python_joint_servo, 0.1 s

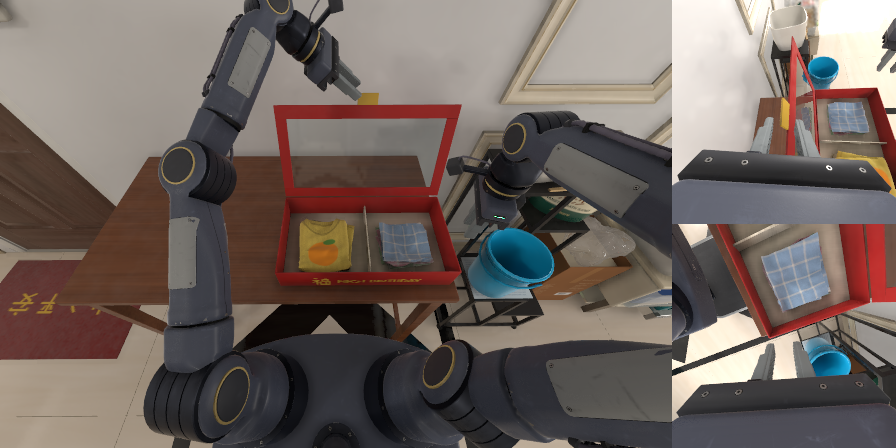R joints 32 -1 31 108 -20 74 -70, 356 -289 207, 1 0 -100, 97 -26 1, 26. L joints -5 62 82 27 -53 88 -60, 638 -43 360, 15 -72 -68, -98 -1 -21, 30. Torso joints 426. Base. Head 0 54. Camera 46 -1 650, 58 0 -81, 0 -100 0
right.servo_j([0.562, -0.025, 0.546, 1.879, -0.353, 1.288, -1.225])
right.gripper.move(0.026)
left.servo_j([-0.087, 1.090, 1.430, 0.466, -0.933, 1.540, -1.051])
left.gripper.move(0.030)
torso.move(0.426)
base.move(0.000, 0.000, 0.000)
head.move(0.001, 0.948)

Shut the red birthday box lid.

left.servo_j([-0.090, 1.097, 1.427, 0.467, -0.933, 1.531, -1.050])
head.move(0.003, 0.948)
